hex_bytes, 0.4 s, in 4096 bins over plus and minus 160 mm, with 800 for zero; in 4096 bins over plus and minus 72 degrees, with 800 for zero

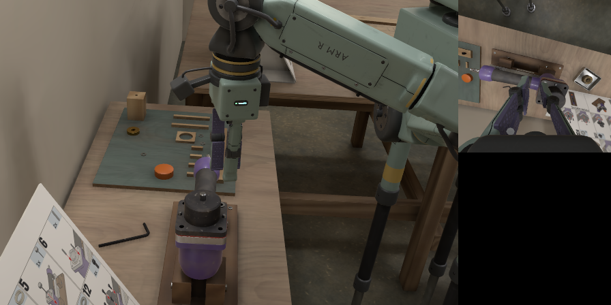R 26 440 686, 0 100 0, 21 0 -98, 21. Camera 666, 3 52 85, 100 -6 0

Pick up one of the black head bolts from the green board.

8ED3A18AB800800800D3D
